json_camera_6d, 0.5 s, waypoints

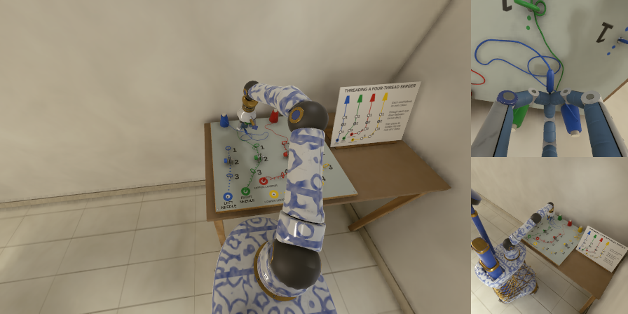R 43 -161 912, -11 43 90, -99 -16 -4, 0, tips 0 -7 133, 6 4 133, -6 4 134. Base. Head -6 51. Camera 1456, 0 -62 -78
{"arm": {"position": [0.043, -0.161, 0.912], "rotation": [-0.128, 0.888, -0.441, -0.986, -0.161, -0.039], "gripper": 0.000, "thumb": [0.000, -0.007, 0.133], "index": [0.006, 0.004, 0.133], "middle": [-0.006, 0.004, 0.134]}, "base": [0.000, 0.000, 0.000], "head": [-0.113, 0.897]}

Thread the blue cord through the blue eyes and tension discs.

{"arm": {"position": [0.003, -0.150, 0.912], "rotation": [-0.286, 0.875, -0.391, -0.955, -0.292, 0.044], "gripper": 0.000, "thumb": [0.000, -0.004, 0.131], "index": [0.002, 0.001, 0.130], "middle": [-0.002, 0.001, 0.130]}, "base": [0.000, 0.000, 0.000], "head": [-0.111, 0.897]}
